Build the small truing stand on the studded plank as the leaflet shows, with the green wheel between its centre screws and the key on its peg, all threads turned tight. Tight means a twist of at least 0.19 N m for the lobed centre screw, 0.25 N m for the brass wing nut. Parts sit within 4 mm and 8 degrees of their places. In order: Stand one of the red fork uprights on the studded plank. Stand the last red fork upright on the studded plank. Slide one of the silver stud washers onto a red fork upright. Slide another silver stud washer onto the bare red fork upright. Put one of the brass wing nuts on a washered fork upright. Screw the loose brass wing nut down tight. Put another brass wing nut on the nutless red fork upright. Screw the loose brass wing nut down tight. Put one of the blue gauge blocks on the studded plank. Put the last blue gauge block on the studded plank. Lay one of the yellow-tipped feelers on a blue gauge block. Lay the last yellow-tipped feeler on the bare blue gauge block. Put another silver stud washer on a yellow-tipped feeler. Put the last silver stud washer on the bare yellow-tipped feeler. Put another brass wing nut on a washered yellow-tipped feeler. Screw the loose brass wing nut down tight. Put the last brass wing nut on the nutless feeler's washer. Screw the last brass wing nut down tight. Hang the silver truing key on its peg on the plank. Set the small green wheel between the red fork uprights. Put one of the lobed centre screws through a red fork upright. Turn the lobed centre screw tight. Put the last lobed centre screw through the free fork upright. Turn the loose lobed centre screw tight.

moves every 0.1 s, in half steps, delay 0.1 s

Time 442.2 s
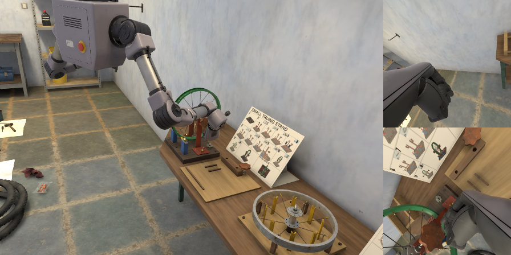C525 R531662605461520590532594493000t521544580i520546624m505543574r489540566l473538559e484604507 L380622724500600500473500404000t521456581i520453625m505456574r489460566l473462560e317605649

Rt500500507i501509503m500500504
Rt498492528i502527505m500502521
Rt495469543i504548503m500523542
Rt495451535i504547499m500555545
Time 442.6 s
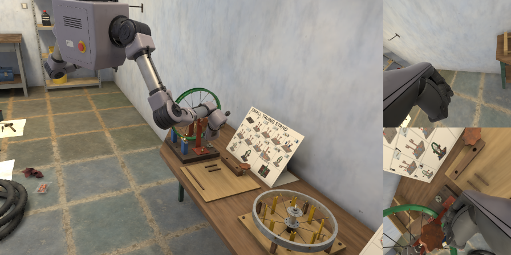C525 R531662605461520590532594493000t520544590i521555627m505543581r489540566l473538559e484604507 L380622724500600500473500404000t521456581i520453625m505456574r489460566l473462560e317605649

Rt496452515m500554528
Rt499472501i502517496m500537510
Rt500487498m500518500
hold
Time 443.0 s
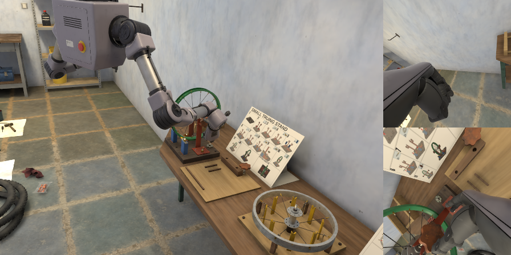C525 R531662605461520590532594493096t515491624i526603625m505600626r489540566l473538559e484604507 L380622724500600500473500404000t521456581i520453625m505456574r489460566l473462560e317605649

hold
R499494503515496484500t500505501i500498500m500499499
R499488507532492468500t500510502i499494501m500495500
R497484508539488460500t500512501i499492500m500492500
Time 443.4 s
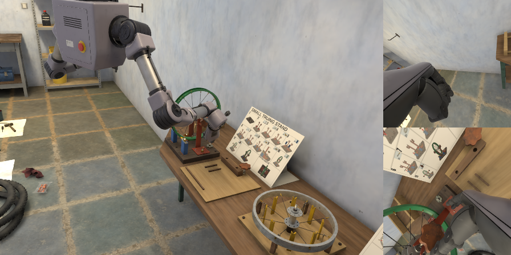C525 R531662605461518590535594496096t515489623i526604625m505606625r489540566l473538559e484604506 L380622724500600500473500404000t521456581i520453625m505456574r489460566l473462560e317605649

R498484510539488460500t500512500i499493499m500490500
R500484509541490459500t500509500m500489500
R498486510540492462500t500503500i499494499m500489500
R497492512524496476500t500502500i500496500m500495500
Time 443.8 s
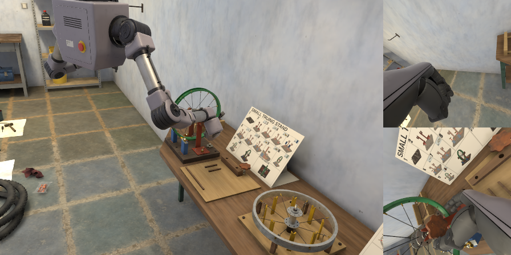C525 R531658607457505590559577524075t515504624i525593625m505594625r489540566l473538559e483603504 L380622724500600500473500404000t521456581i520453625m505456574r489460566l473462560e317605649

R493496519510498489500t500503500i500499500m500501500
R489498520t500508500i500499500m500499500r500500499l500500499
R489500520t499501500i500498500l500500501
Rt499502500i500495500m500495500l500500501
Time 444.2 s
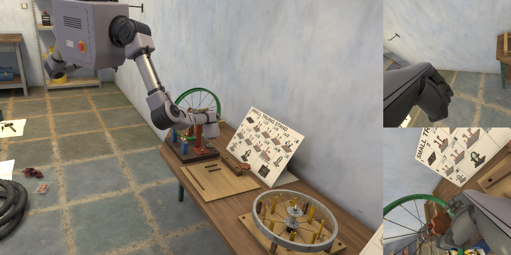C525 R529657611455500589566567534065t515509625i524589625m505590625r489540566l473538559e482605506 L380622724500600500473500404000t521456581i520453625m505456574r489460566l473462560e317605649

R498500505t500499500i499495500m500495500
Rt500499500i500495500m500495500
Ri500495500m500495500r500500501l500500499
Ri500495500m500495500
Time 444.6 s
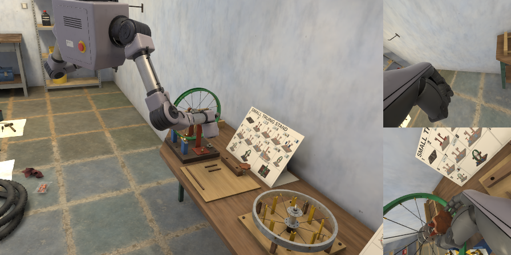C525 R529657612455500589566567534061t515508625i524584625m505584625r489540566l473538560e481606506 L380622724500600500473500404000t521456581i520453625m505456574r489460566l473462560e317605649

Ri500495500m500495500
Ri500495500m500495500
Rt500504500i500498500m500498500r500500499
Rt501517499i499493499m500493498r500500497l500500498
Rt502529496i499487498m500487496
Rt502534493i499483497m500483495r500500497l500500497
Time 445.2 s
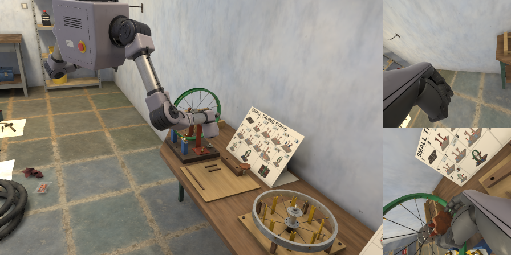C525 R529657612455500589566567534054t515511625i523579625m505579625r489540565l473538558e481606506 L380622724500600500473500404000t521456581i520453625m505456574r489460566l473462560e317605649

Rr500500497
Rt502535492i498480496m500481495r500500497l500500498
Rr500500497l500500498
Rr500500497l500500498
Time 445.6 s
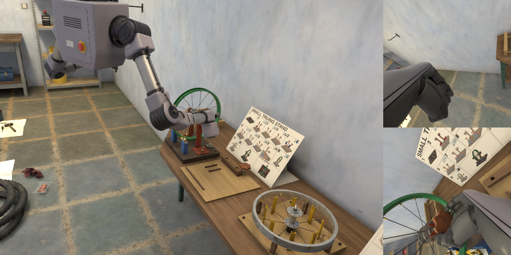C525 R529657612455500589566567534052t515512625i523579625m505579625r489540561l473538555e481606506 L380622724500600500473500404000t521456581i520453625m505456574r489460566l473462560e317605649

hold
R499500498498500501500r500501497l500501498
R497500499494500507500
R497500499491500515500
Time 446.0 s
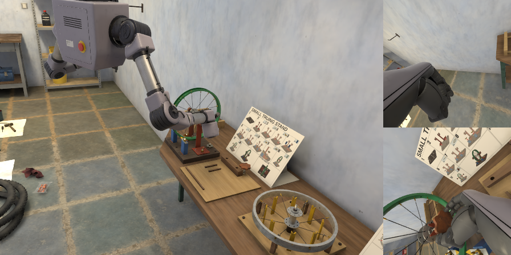C525 R529657612455500589565569532052t514512625i523579625m505579625r488541557l473538553e481606506 L380622724500600500473500404000t521456581i520453625m505456574r489460566l473462560e317605649

R497502499491500519500t503534492r500501499l500501498
R497502499489500520500
R497502497489500520500t507534492m500480494r500502499l500501499
R497502497490500522500
